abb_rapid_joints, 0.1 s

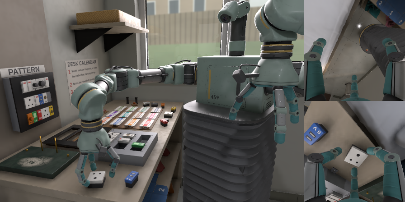R joints 91 25 -94 70 -121 104 -123, 606 -165 36, 0 0 -100, 71 -70 0, 70, tips 0 -43 147, 38 21 146, -37 22 147. L joints 121 51 -92 125 -102 119 -55, 360 221 228, 0 0 -100, 0 -100 0, 142, tips 0 82 147, 71 -41 147, -71 -41 147. Torso joints 245. Base. Camera 860 338 398, -68 -69 -24, -70 71 -3
T_ROB_R: MoveAbsJ [90.5,24.7,-94.2,70.0,-121.0,104.1,-122.9], vmax, fine, tool0;
T_ROB_R: g_MoveTo 70.4;
T_ROB_R: Set_thumb [0.0,-43.3,146.8];
T_ROB_R: Set_index [37.5,21.2,146.3];
T_ROB_R: Set_middle [-37.3,21.6,146.7];
T_ROB_L: MoveAbsJ [120.9,50.5,-92.2,124.7,-101.9,119.0,-54.9], vmax, fine, tool0;
T_ROB_L: g_MoveTo 142.1;
T_ROB_L: Set_thumb [0.0,82.0,146.6];
T_ROB_L: Set_index [71.1,-41.0,146.5];
T_ROB_L: Set_middle [-71.1,-41.0,146.5];
Set_torso [245.4];
Set_base [0.0,0.0,0.0];

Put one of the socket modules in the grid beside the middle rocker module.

T_ROB_R: MoveAbsJ [90.1,24.7,-94.2,69.9,-121.1,103.6,-122.8], vmax, fine, tool0;
T_ROB_R: Set_thumb [0.0,-43.4,146.6];
T_ROB_R: Set_index [37.7,21.2,146.2];
T_ROB_R: Set_middle [-37.6,21.0,146.5];
